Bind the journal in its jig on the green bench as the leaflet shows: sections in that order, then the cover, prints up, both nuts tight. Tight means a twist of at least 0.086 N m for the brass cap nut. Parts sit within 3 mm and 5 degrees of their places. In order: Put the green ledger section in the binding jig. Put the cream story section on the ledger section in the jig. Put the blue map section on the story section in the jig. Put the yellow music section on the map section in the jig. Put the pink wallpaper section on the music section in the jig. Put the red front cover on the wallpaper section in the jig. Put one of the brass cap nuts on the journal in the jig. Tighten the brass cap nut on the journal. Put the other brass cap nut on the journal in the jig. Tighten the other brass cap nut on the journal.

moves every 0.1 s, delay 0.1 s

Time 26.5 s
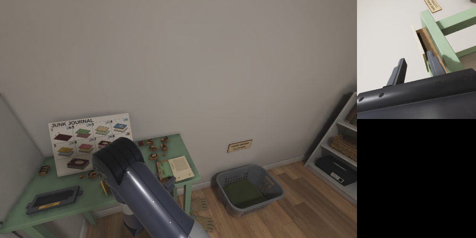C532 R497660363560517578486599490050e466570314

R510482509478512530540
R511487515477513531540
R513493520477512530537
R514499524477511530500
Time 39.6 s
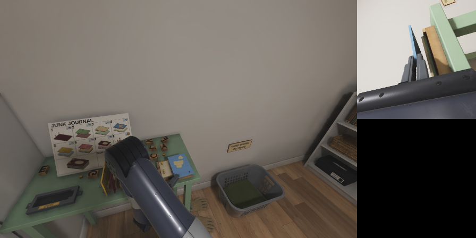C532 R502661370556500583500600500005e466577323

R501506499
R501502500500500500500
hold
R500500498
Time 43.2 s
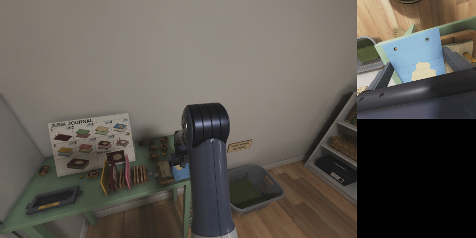C532 R507665381500600499405500469104e517548322

R500493500500502500500
R499485500500506500500
R496479502500520500500
R492479504501535500500
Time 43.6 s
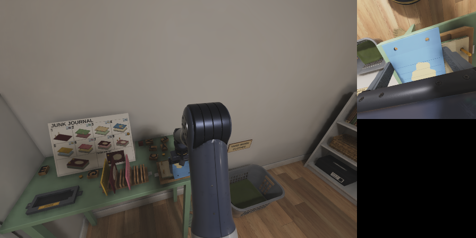C532 R506661381501600499403500476104e517546320

R488484506501544500500
R486491507500549501500
R485497507500550501500
R484499508500551501500
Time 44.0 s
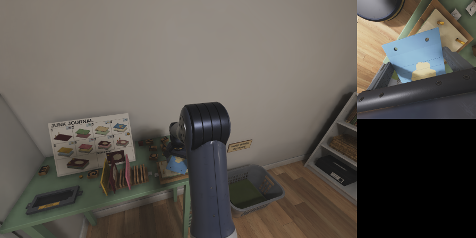C532 R501656384500600499410500543104e516546318

R485500508501549501500
R486500507501546500500
R490500505500535500500
R494500503500523500500
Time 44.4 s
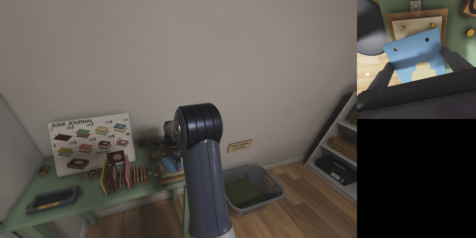C532 R494656388500600500463500593104e512548321

R497499501501511501500
R499499500
R501499499500500500500
hold
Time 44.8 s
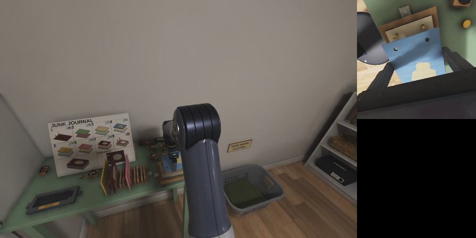C532 R493656388500600500473500596104e512548321

hold
R498500499
R496500499
R495500498
R495500498500500499500
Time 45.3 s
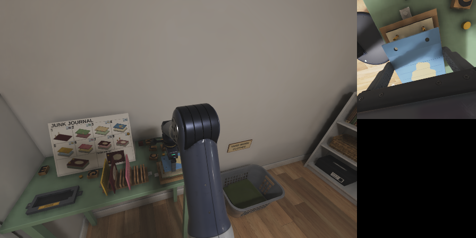C532 R492656388500600500472500596104e512548321

R495501498
R495501498
R496501498
R497501498
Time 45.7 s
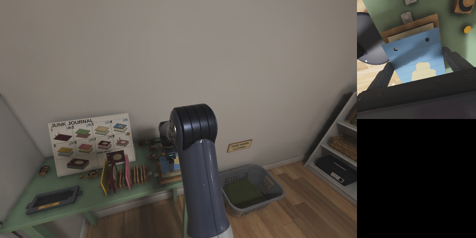C532 R490657387501600500472500596104e510549321

R498502498
R499503499
R500504499
R501505499
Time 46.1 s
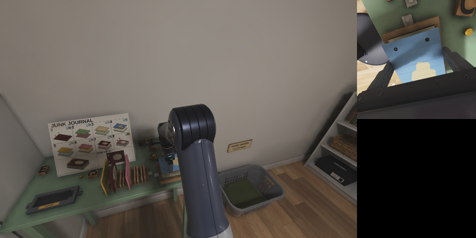C532 R489658387501600500472500596104e509549322

R501505500
R501503500
R501501500
R501500499
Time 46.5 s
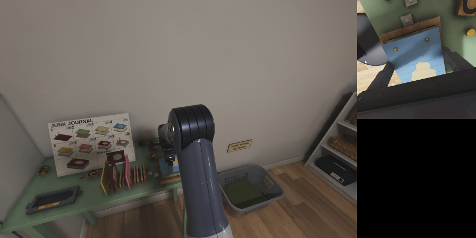C532 R489660387501600500472500596104e509550323

hold
hold
R500505499
R500510500
R501511500
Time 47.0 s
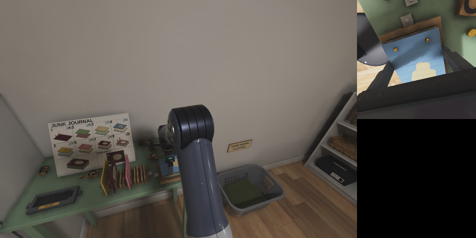C532 R489662387501600500472500596104e509550323

R501508500501500500510
hold
hold
hold
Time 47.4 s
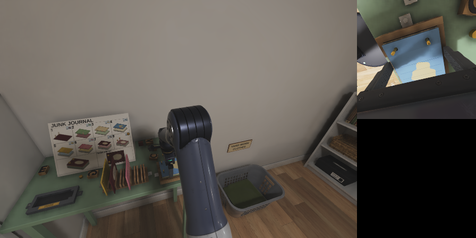C532 R489665387501600501472499596110e508551325

R501498499
R501490499
R499480498500499500460
R493470495502495499460
R484463491504490498460
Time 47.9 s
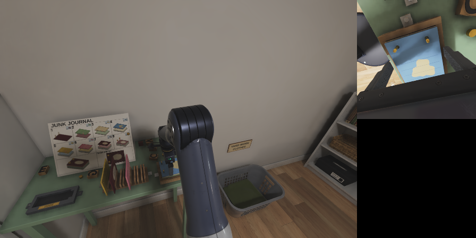C532 R489661387501600501472499596106e509550323

R472464484507483496460
R462469478509477494460
R456477475510473494460
R454484475511472494460
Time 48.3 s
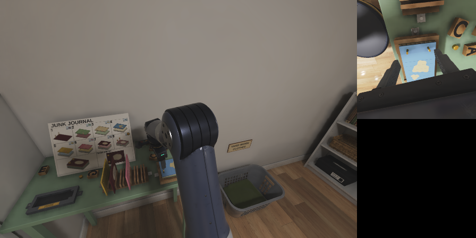C532 R477646381505599512449493586070e507543310

R452492474512470493465
R448498472513469493500
R447501472512469494500
R448502472512469493500
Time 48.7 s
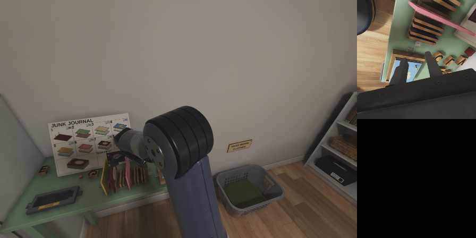C532 R456642369506595532416487552034e501540299

R448502472512468493500
R447502472512468494500
R449502473512470494500
R455502476511474494500
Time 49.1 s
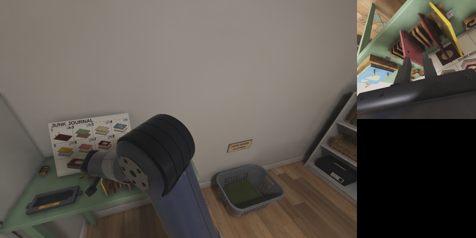C532 R432643357496587549400492505026e493541293

R467501482508481496500
R480500489504488498500
R492499495501494500500
hold
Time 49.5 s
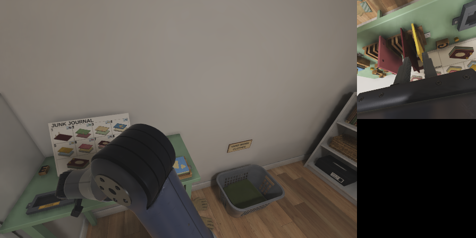C532 R417644349486581557403501475026e487543290

hold
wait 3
R502499501
hold
hold
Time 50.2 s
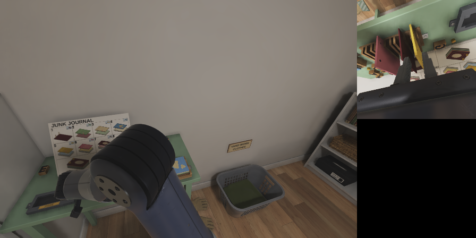C532 R416644349484581557404500473026e487543290

hold
R500509507501500500500
R498518513
R498519514
R498514511500500500474
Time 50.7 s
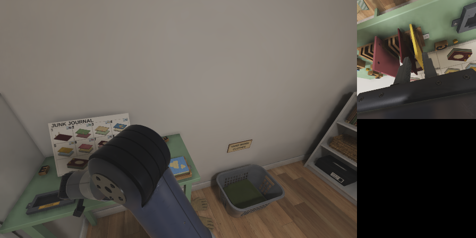C532 R416648352484580557404500473026e484545292

R499508506
hold
hold
hold
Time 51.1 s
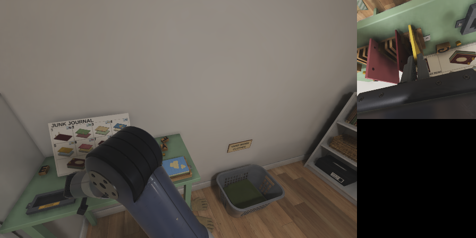C532 R415652355484581557404501473006e481548294

hold
R502497500
R502488500
R502476500
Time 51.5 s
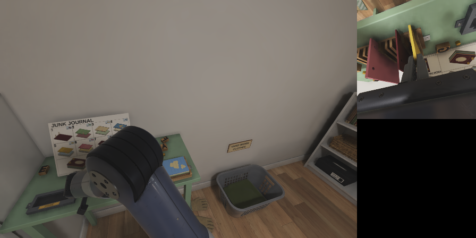C532 R415651355484581557404500473005e481547294

R502461500
R502450500
R504447500501500498500
R510453501502499495500
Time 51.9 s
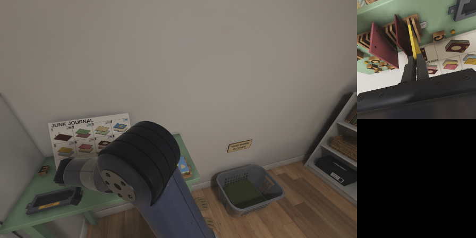C532 R415633355485581557404501473005e488543291

R526470504505499487500
R544484508507500478500
R558497511509500471500
R566503513511499466500
